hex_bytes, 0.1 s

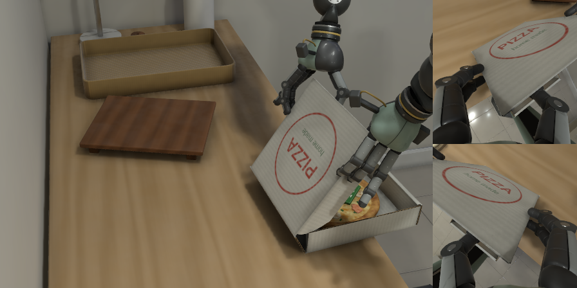R 197 609 1023, -15 87 -47, -82 15 56, 71, tips 0 -44 145, 23 48 146, 0 45 146, -23 99 132. L 254 608 847, -40 87 28, 33 -15 93, 70, tips 0 45 145, 23 -44 146, 0 -42 147, -23 -100 131. Base. Camera 791, -1 56 83, 100 1 0

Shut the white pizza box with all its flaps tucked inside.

8098257EB80D7F88057268008008008007F08018008008008008008008067DC7EF80080080078E800800800800800800800800800800800800800800800
